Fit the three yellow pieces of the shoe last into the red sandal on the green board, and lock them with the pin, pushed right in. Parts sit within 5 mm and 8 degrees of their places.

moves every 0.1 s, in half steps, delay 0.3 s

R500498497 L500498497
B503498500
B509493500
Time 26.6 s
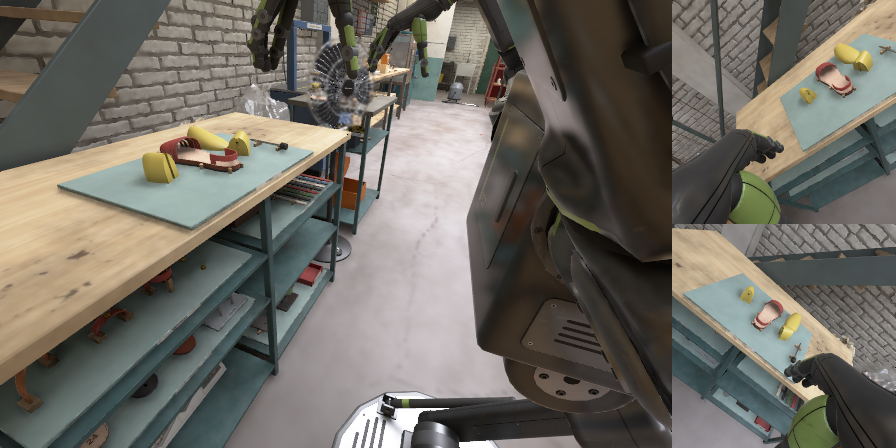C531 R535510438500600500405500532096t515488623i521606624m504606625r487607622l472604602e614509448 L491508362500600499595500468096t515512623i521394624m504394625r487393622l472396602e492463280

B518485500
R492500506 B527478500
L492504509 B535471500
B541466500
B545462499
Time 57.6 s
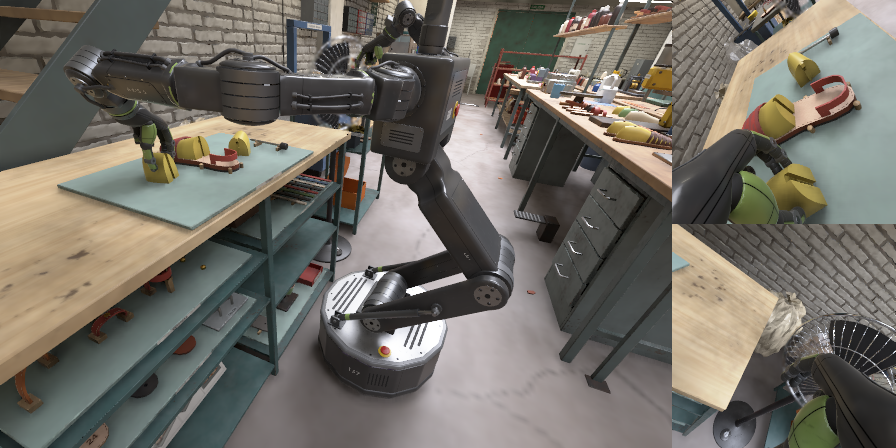C531 R535525580499600499413500550083t515498625i524596625m506597625r490540566l478539560e614516595 L400568423500600499497499400043t515483624i524425625m507425625r490460566l479461560e466520379

L501496501t502474493i499512497m500512496
L503480503i499512497r500500497l501500497
L506464505500498500500t502474493i499515497m499515496r500500497l501499498
L509462508500484500500l501499498e515484484
L512468511500468500500r500500497l500500498
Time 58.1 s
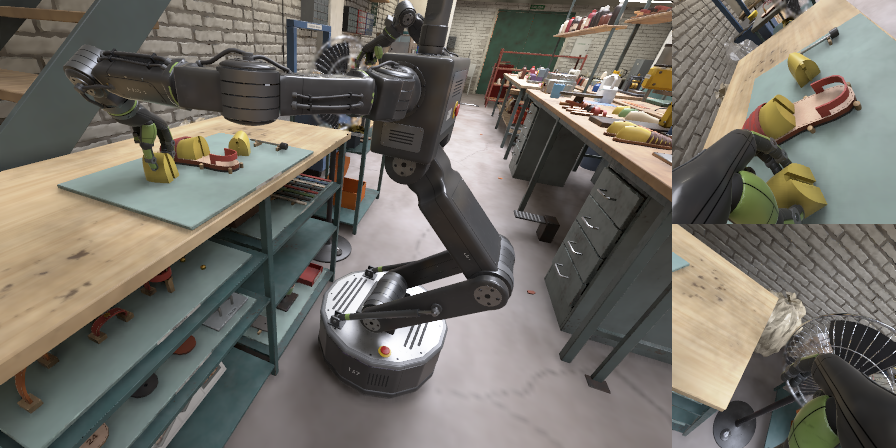C531 R535525580499600499413500550083t515498625i524596625m506597625r490540566l478539560e614516595 L400568423500600499497499400040t515480624i524425625m507425625r490460563l479461557e466520378

L517472513500456500500l500500498
L519476515500448500500r500499497l500500498
L519478518501444501500
L519480518501440501500r500499498l500499498
L519484518500440500500
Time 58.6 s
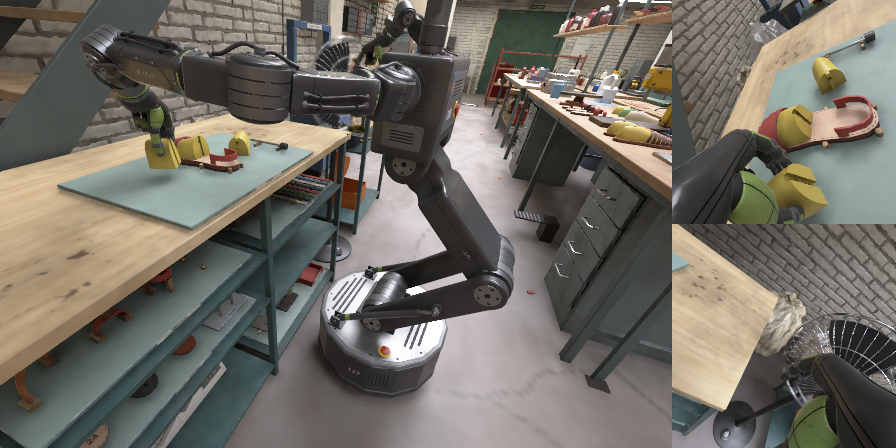C531 R535525580499600499413500550083t515498625i524596625m506597625r490540566l478539560e615516595 L403560426501600499523499403039t515481624i524426625m506426625r490460559l479460554e471517373

L518486519500440500500
L518486519500440500500r500499499l500499499
L516486518500440500500
L516488518500438500500
L516490518500438500500r499498499
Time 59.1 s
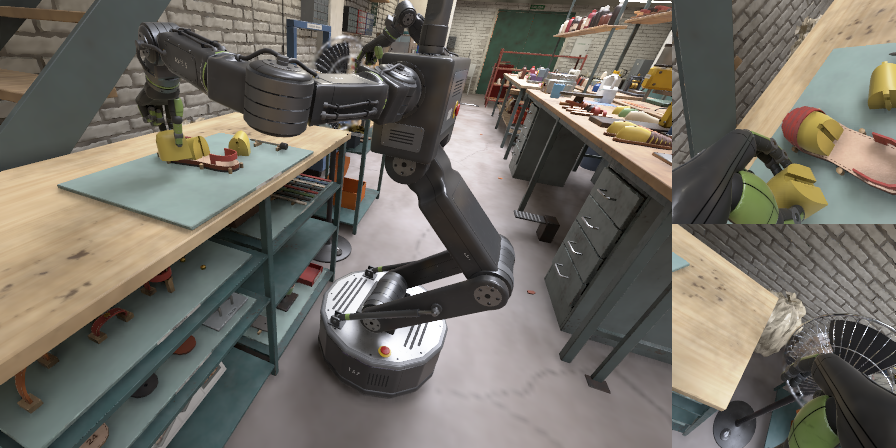C531 R535525580499600499413500550083t515498625i524596625m506597625r490540566l478539560e615516595 L408556431500600499571499430039t515481624i524426625m506426625r490459557l478459551e480519365

L516490518501440501500
L516490518500440500500e477480522
L516492518500438500500
L515490519500438500500
L516492521501440499500
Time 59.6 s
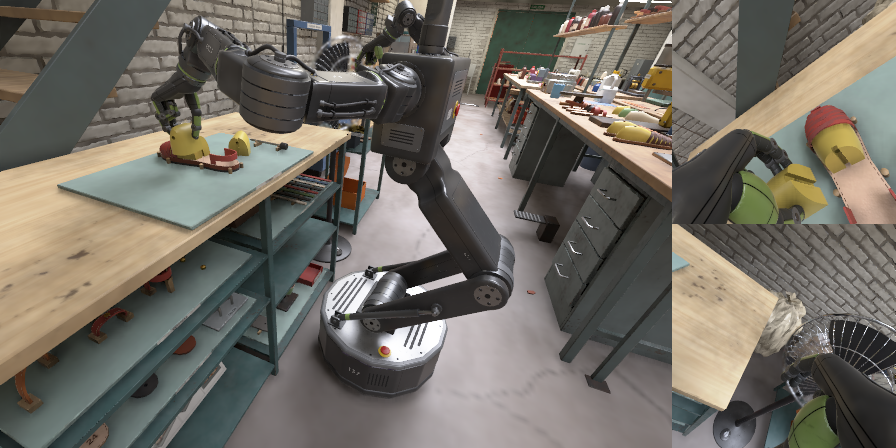C531 R535525580499600499413500550083t515498625i524596625m506597625r490540566l478539560e615516595 L412553436500600499598500480039t515481624i524426625m506426625r490457556l478458551e478518366

L516492521501440499500
L518494519500440500500
L518494519500440500500e463472558
L518494522500440500500e464470562
L518494525500440500500e470462565
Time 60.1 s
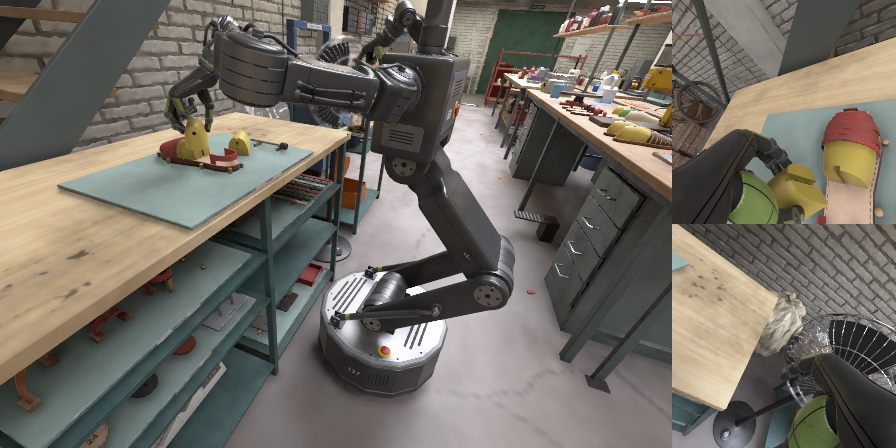C531 R535525580499600499413500550083t515498625i524596625m506597625r490540566l478539560e614516595 L417551441500600500593500536039t515481624i524426625m506426625r490457555l478458551e469512377

L518498528500442500500e476456567
L514500526500446500500e481456564
L508504524500454500500e487462559
L499510518500462500500e489476550
L492514512501476499500e493488534
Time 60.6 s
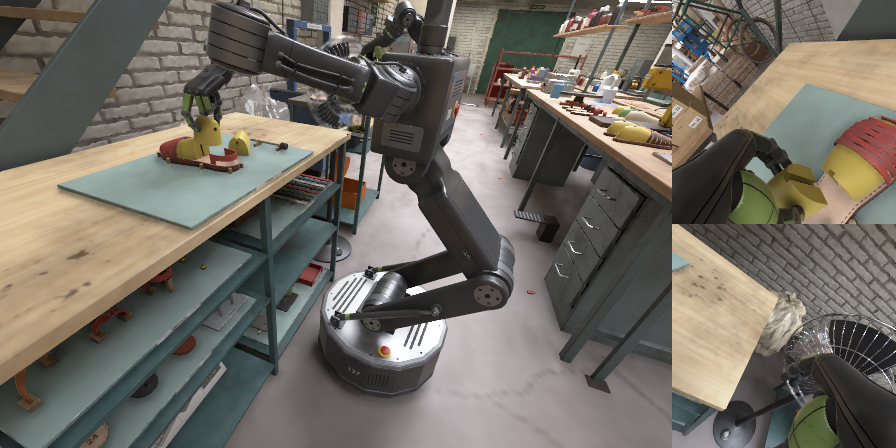C531 R535525580499600499413500550083t515498625i524596625m506597625r490540566l478539560e615516595 L421551447500600499560501580039t515481624i524426625m506426625r490457555l478458551e460503393

L490512507501488499500e495492523
L493506502500494500500
hold
hold
hold
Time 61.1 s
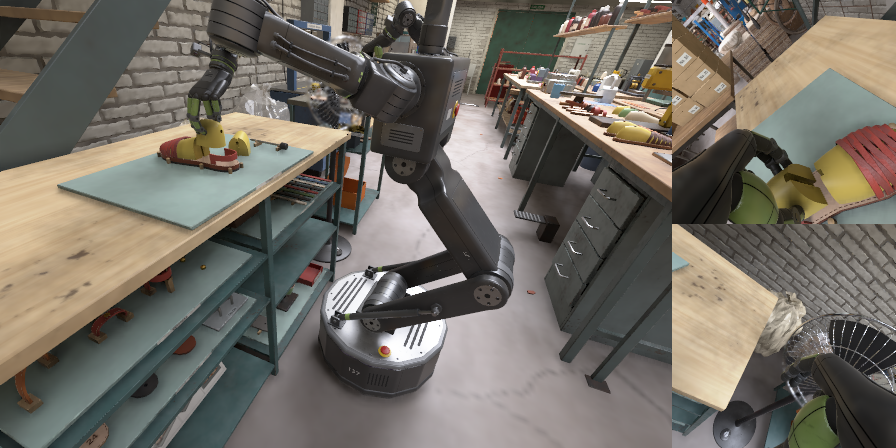C531 R535525580499600499413500550083t515498625i524596625m506597625r490540566l478539560e615516595 L420554451501600499537501593039t515481624i524426625m506426625r490457555l478458551e457496406

L504502493
L507512487e505496488
L507526490e504492496
L505534494
L510534495
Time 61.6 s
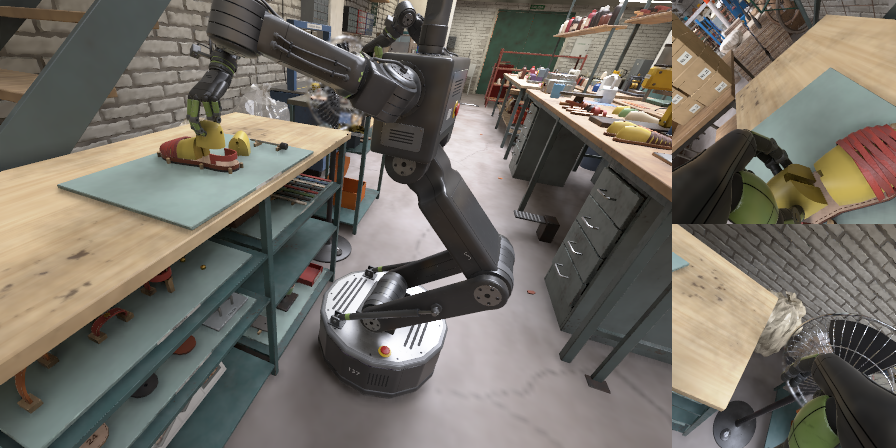C531 R535525580499600499413500550083t515498625i524596625m506597625r490540566l478539560e615516595 L420555450500600499537501593039t515481624i524426625m506426625r490457555l478458551e457497405

L515526492
L519514491
L519506491
L514502494
L506500497
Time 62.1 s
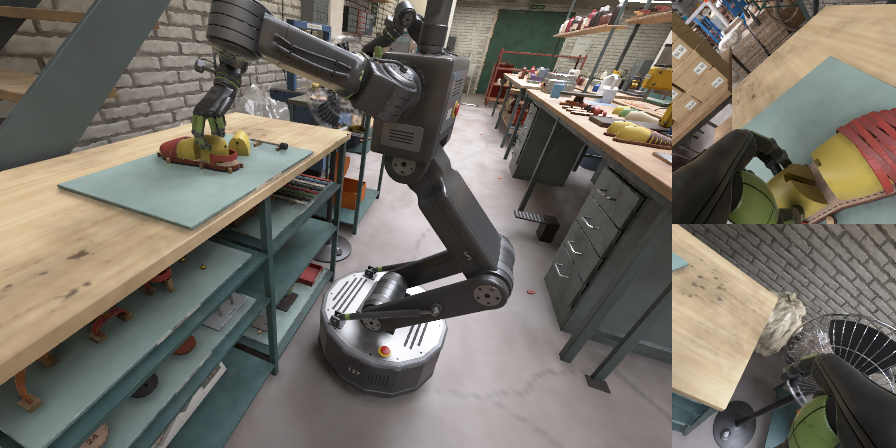C531 R535525580499600499413500550083t515498625i524596625m506597625r490540566l478539560e615516595 L423563449500600499537501593039t515481624i524426625m506426625r490457555l478458551e457498404

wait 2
Lt501486498i499507499m500507498
Lt501500500i500500501m500501500
Lt500502500i500498500m500498500
Lt500504500i500496500m500496500
Lt499504500i500495499m500495500r500501502l500501501
Lr501504503l501503503
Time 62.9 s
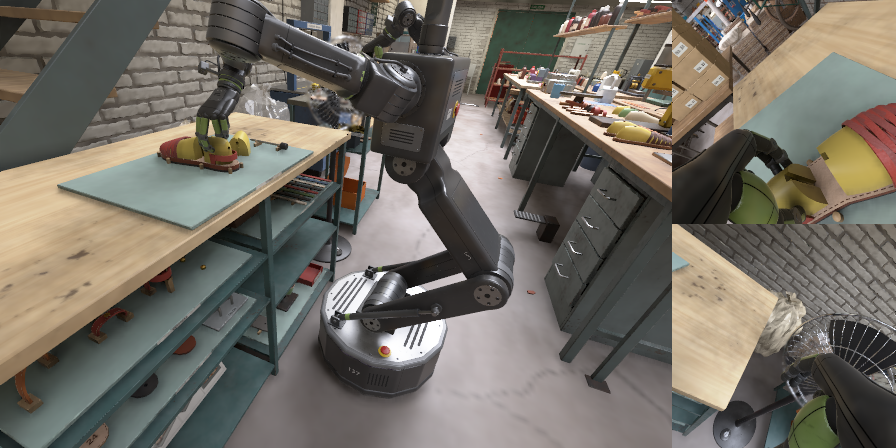C531 R535525580499600499413500550083t515498625i524596625m506597625r490540566l478539560e615516595 L425564448501600499537501593042t516482625i524425626m506425626r490457555l478458551e458498402

Lt499501500i500499500m500499500r500501505l500501504
Lr500501504l500501503
L501490499t500502500i500498500m500498500r500500506l500499504
L500474500t500502500r500501505l501501504
L502460504501508501500r500500504l501501504e510478495
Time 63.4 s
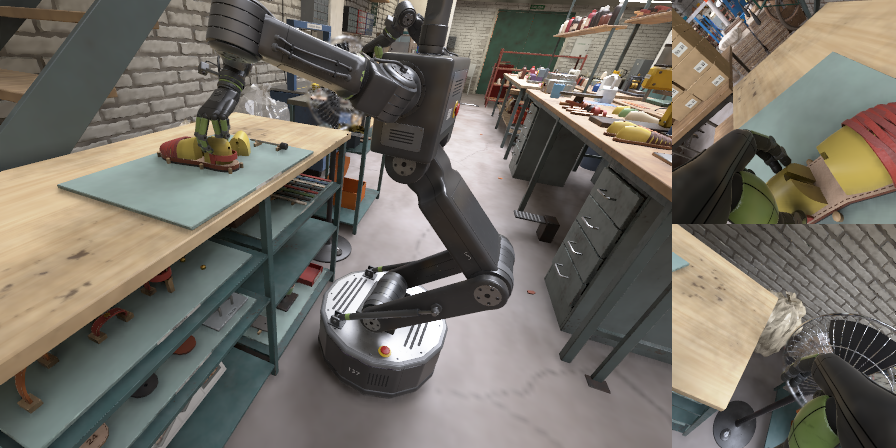C531 R535525580499600499413500550083t515498625i524596625m506597625r490540566l478539560e615516595 L425564448501600499537501593051t515486625i524420625m506421626r490459560l478460554e458499402

L503456511501520501500
L507462522500534500500t500506500i500494500m500494500
L510470534501546499500
L511480541501552499500
L512490543500556500500
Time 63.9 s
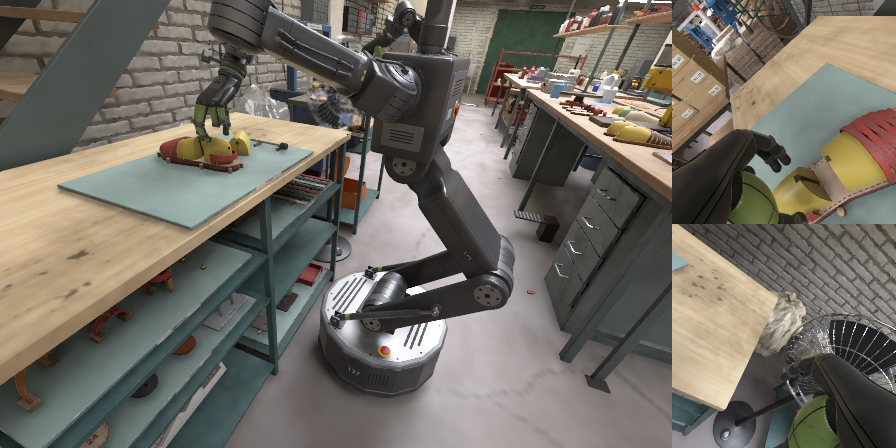C531 R535525580499600499413500550083t515498625i524596625m506597625r490540566l478539560e615516595 L425556450500600499546501589055t515488625i524418625m506419626r490460566l479461559e459495402

L512496546501560501500e504494496
L512502546503562500500e505496491
L513504545501560499500
L512508543500556500500
L510510542501550501500
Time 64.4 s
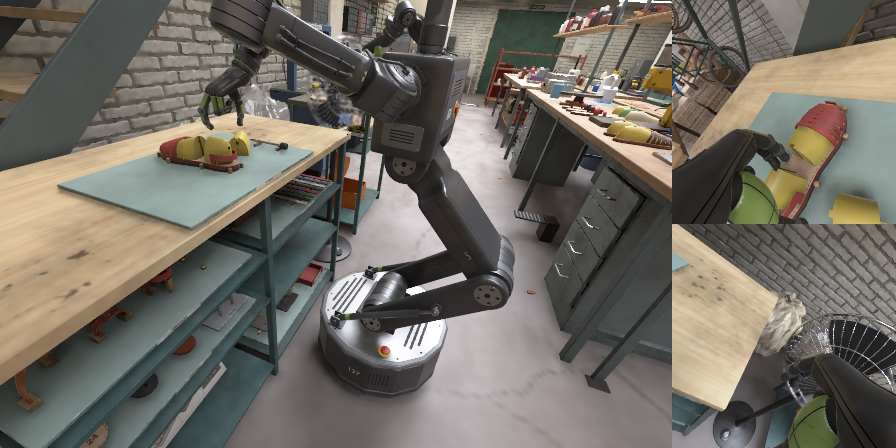C531 R535525580499600499413500550083t515498625i524596625m506597625r490540566l478539560e615516595 L428553462500600500585500553065t515493625i524413625m506413626r490460566l479461559e460493401

L510510539503542500500
L510512534501532499500
L508516524500520500500
L505512515501510501500
L503504506
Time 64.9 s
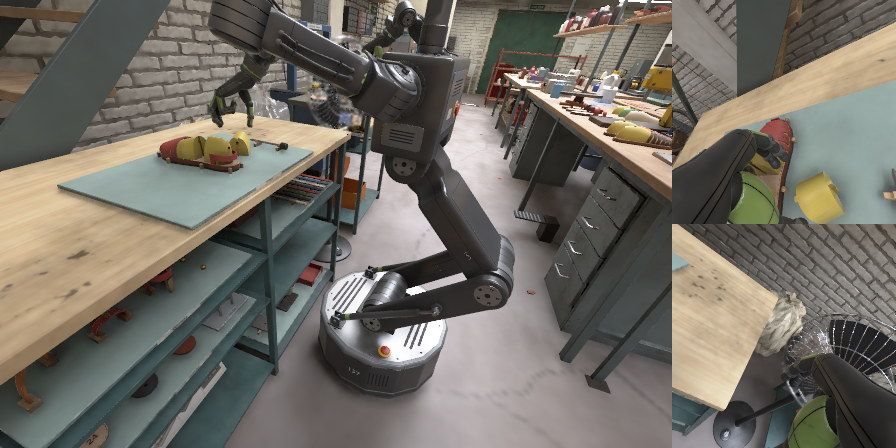C531 R535525580499600499413500550083t515498625i524596625m506597625r490540566l478539560e615516595 L431556474501600500600499508066t515494625i524413625m506413626r490460566l479461559e460495400

hold
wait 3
L499500499
L497500497
hold
hold
